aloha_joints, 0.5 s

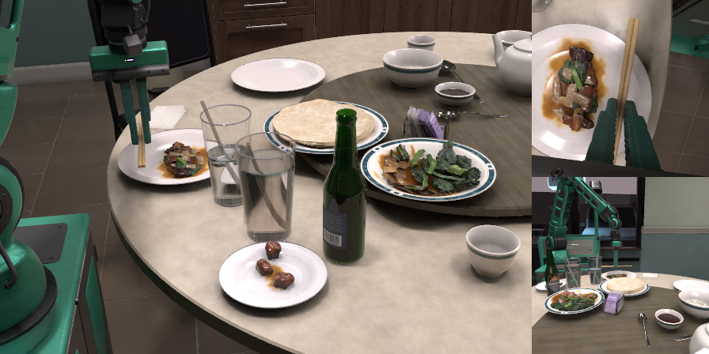R joints -46 19 27 123 12 38 -27, 439 368 73, 0 0 -100, -100 -3 0, 11. Camera 541 -751 589, 9 87 -49, 99 -13 -4
[-0.810, 0.340, 0.472, 2.154, 0.211, 0.667, -0.479, 0.08]

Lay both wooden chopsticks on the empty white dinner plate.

[-0.808, 0.331, 0.473, 2.149, 0.208, 0.682, -0.479, 0.07]
